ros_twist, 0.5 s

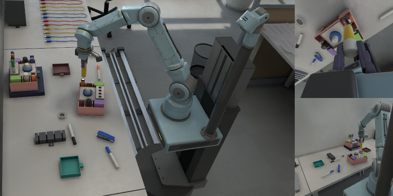R 525 -249 215, 0 -1 -100, -53 -85 0, 25. Base. Camera 774 1123 1313, -32 -67 -67, -94 28 16

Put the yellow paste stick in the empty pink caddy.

twist: {linear: {x: -0.048, y: 0.008, z: -0.077}, angular: {x: 0.00, y: 0.01, z: -0.26}}
gripper: {position: 0.000}
cmd_vel: {linear: {x: 0.000, y: 0.000}, angular: {z: 0.000}}
